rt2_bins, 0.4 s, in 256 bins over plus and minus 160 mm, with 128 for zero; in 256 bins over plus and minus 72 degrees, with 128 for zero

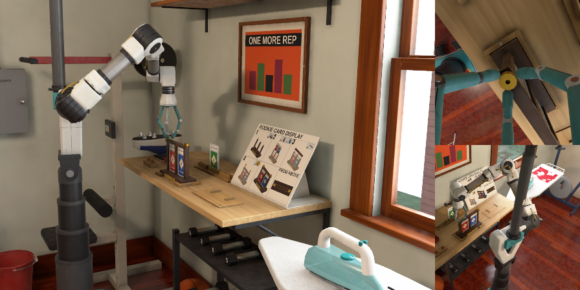R 460 88 188, 0 0 -100, 64 -77 0, 26, tips 0 -18 199, 17 10 200, -17 10 199. Base. Camera -13 -2207 590, 29 94 -19, 96 -30 1

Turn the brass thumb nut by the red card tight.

0 128 128 128 128 128 208 205 128 126 128 129 129 128 127 129 128 128 128 128
